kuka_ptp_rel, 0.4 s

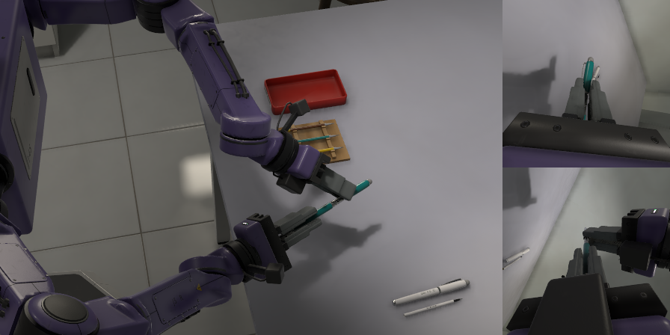R joints 116 60 33 119 132 -48 35, 582 -179 896, 85 53 0, -34 55 76, 10. L joints 93 -3 83 71 22 79 110, 646 -132 905, 78 -12 -62, 41 -65 64, 12. Torso joints 634. Camera 423 -1019 1983, 5 66 -75, 100 -8 -1

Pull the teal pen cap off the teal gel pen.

R: PTP_REL {A1 -0.58, A2 0.50, A3 0.78, A4 -0.01, A5 -0.32, A6 0.53, A7 2.94}
R: GRIP(0.1)
L: PTP_REL {A1 -0.05, A2 4.12, A3 -3.47, A4 1.09, A5 7.16, A6 -1.39, A7 -15.83}
L: GRIP(0.0)
